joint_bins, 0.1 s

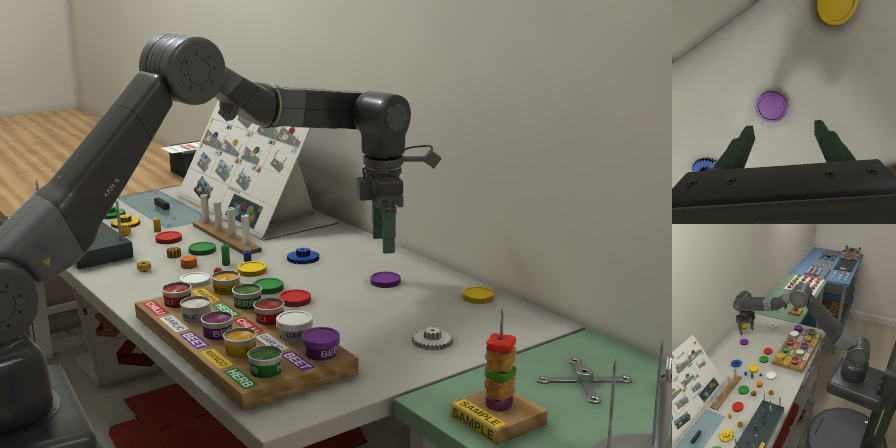R joints -13 57 43 0 81 30, 739 84 92, -1 -1 -100, -30 -95 1, 74. Torso joints 433. Base. Camera -24 -1276 629, 42 85 -31, 89 -45 -2

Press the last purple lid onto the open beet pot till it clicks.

127 132 127 128 126 129 172 128 128 128 128
